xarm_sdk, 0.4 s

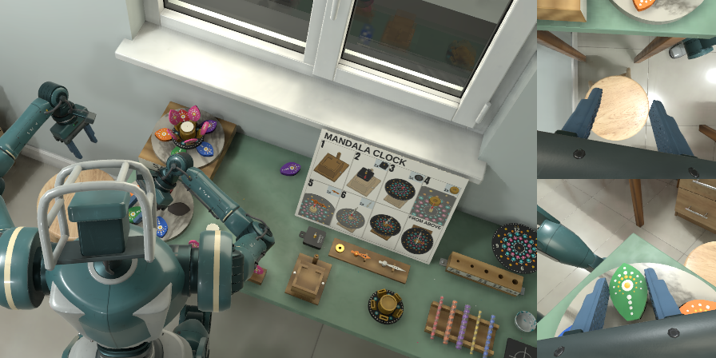R 356 34 53, -41 64 -65, 85 53 -1, 43. L 533 182 118, -18 -26 -95, -84 54 1, 56. Base. Camera -497 -234 1759, 49 -6 -87, -1 -100 7
right.set_servo_cartesian([355.9, 33.5, 53.1, -179.5, -49.7, 121.6])
right.set_gripper_position(329)
left.set_servo_cartesian([533.2, 181.8, 117.7, 179.3, -18.7, -122.2])
left.set_gripper_position(435)
base.move(0.0, 0.0, 0.0)

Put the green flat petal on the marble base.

right.set_servo_cartesian([355.3, 34.5, 44.5, -180.0, -49.5, 122.3])
right.set_gripper_position(244)
left.set_servo_cartesian([533.0, 181.7, 117.8, 179.3, -18.7, -122.2])
